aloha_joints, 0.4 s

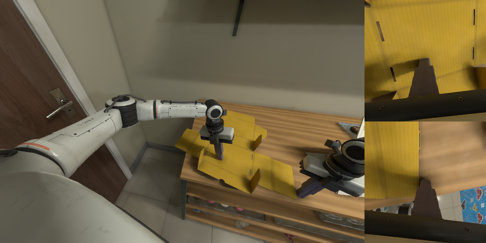R joints 89 45 -107 85 92 -74 47, 507 -279 834, -3 -1 -100, -13 -99 1, 0. L joints 75 23 -86 78 88 -70 52, 519 33 837, 0 -31 -95, -1 -95 31, 0. Torso joints 365. Base. Head 28 41. Camera 144 39 1343, 67 35 -66, 47 -89 0
[1.300, 0.409, -1.500, 1.364, 1.529, -1.228, 0.909, 0.00, 1.558, 0.783, -1.866, 1.486, 1.602, -1.296, 0.826, 0.00, 0.365, 0.000, 0.000, 0.000, 0.484, 0.716]

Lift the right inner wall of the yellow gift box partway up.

[1.295, 0.407, -1.504, 1.358, 1.527, -1.225, 0.906, 0.00, 1.476, 0.768, -1.703, 1.169, 1.946, -1.447, 0.368, 0.00, 0.365, 0.000, 0.000, 0.000, 0.484, 0.716]
